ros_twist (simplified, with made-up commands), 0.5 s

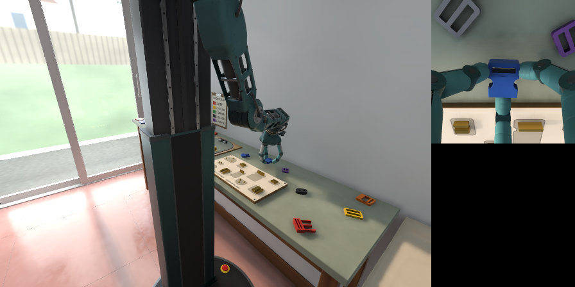R -75 444 42, -1 3 -100, 87 -50 -2, 34, tips 0 -25 152, 23 13 152, -21 12 151. Base. Camera 477 -273 463, -76 54 -36, 58 81 0

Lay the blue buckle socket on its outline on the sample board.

twist: {linear: {x: -0.037, y: -0.185, z: 0.107}, angular: {x: 0.27, y: 0.13, z: 0.04}}
gripper: {position: 0.019}
thumb: {thumb_x: 0.000, thumb_y: 0.000, thumb_z: 0.000}
index: {index_x: 0.000, index_y: 0.000, index_z: 0.000}
middle: {middle_x: 0.000, middle_y: 0.000, middle_z: 0.000}
cmd_vel: {linear: {x: 0.000, y: 0.000}, angular: {z: 0.000}}
